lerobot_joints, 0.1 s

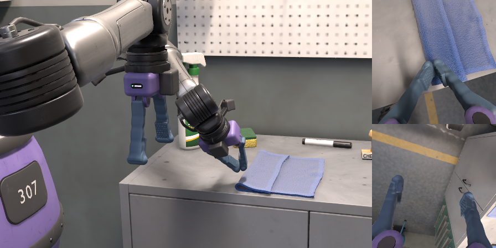R joints 101 5 -82 97 -78 97 -86, 373 49 220, 0 0 -100, 0 100 0, 100. L joints 94 74 -115 125 -136 91 152, 416 460 55, 29 56 -78, 95 -3 32, 0. Torso joints 243. Camera 709 -755 485, -31 91 -26, 95 32 -3
{"right_j1.pos": 100.9, "right_j2.pos": 4.8, "right_j3.pos": -82.2, "right_j4.pos": 97.0, "right_j5.pos": -78.0, "right_j6.pos": 97.2, "right_j7.pos": -86.3, "right_grip.pos": 100, "left_j1.pos": 93.9, "left_j2.pos": 74.2, "left_j3.pos": -115.0, "left_j4.pos": 125.4, "left_j5.pos": -136.4, "left_j6.pos": 91.4, "left_j7.pos": 152.0, "left_grip.pos": 0, "t1.pos": 242.7}

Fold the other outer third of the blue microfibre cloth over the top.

{"right_j1.pos": 100.9, "right_j2.pos": 4.8, "right_j3.pos": -82.2, "right_j4.pos": 97.0, "right_j5.pos": -78.0, "right_j6.pos": 97.2, "right_j7.pos": -86.3, "right_grip.pos": 100, "left_j1.pos": 93.1, "left_j2.pos": 72.3, "left_j3.pos": -115.2, "left_j4.pos": 124.4, "left_j5.pos": -134.0, "left_j6.pos": 92.2, "left_j7.pos": 153.7, "left_grip.pos": 0, "t1.pos": 243.0}
